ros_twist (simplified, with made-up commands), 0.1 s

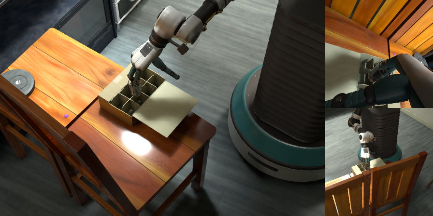R 495 -405 582, -1 0 -100, 93 -36 -1, 96, tips 86 -26 90, 20 98 127, 3 81 126, -10 40 67, -21 38 63. Camera 1179 207 1695, -45 -36 -82, -61 79 -2

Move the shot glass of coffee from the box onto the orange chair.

twist: {linear: {x: -0.010, y: -0.181, z: 0.000}, angular: {x: 0.01, y: 0.01, z: -0.06}}
gripper: {position: 0.096}
thumb: {thumb_x: 0.000, thumb_y: 0.000, thumb_z: 0.000}
index: {index_x: 0.000, index_y: 0.000, index_z: 0.000}
middle: {middle_x: 0.000, middle_y: 0.000, middle_z: 0.000}
ring: {ring_x: 0.000, ring_y: 0.000, ring_z: 0.000}
little: {little_x: 0.000, little_y: 0.000, little_z: 0.000}
